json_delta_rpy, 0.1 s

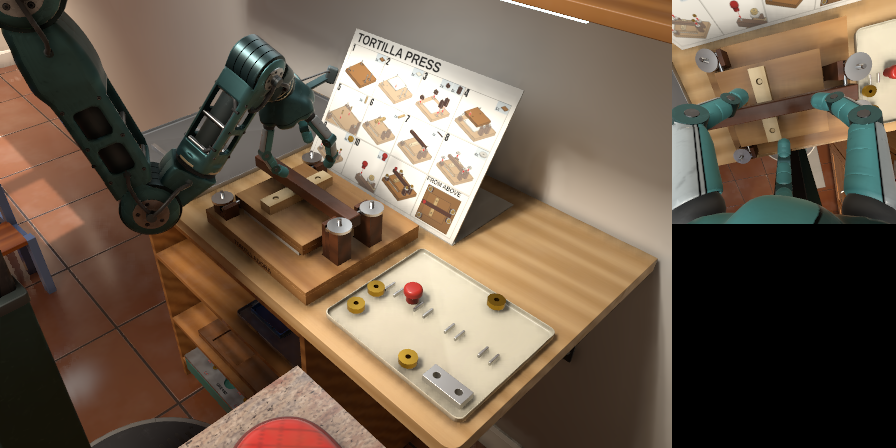R 447 -104 170, 27 -8 -96, -72 -68 -14, 81, tips 0 -55 153, 39 22 153, -41 23 153. Base. Camera -172 -780 723, 57 55 -61, 69 -72 -1

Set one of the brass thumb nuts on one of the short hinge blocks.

{"arm": {"position": {"x": 5.3, "y": -17.9, "z": 5.8}, "rotation": {"roll": -1.4, "pitch": -0.8, "yaw": -1.0}, "grip": 0.42, "thumb": {"thumb_x": 0.0, "thumb_y": 2.4, "thumb_z": 0.0}, "index": {"index_x": -2.9, "index_y": -1.7, "index_z": 0.0}, "middle": {"middle_x": 3.8, "middle_y": -1.6, "middle_z": 0.0}}}
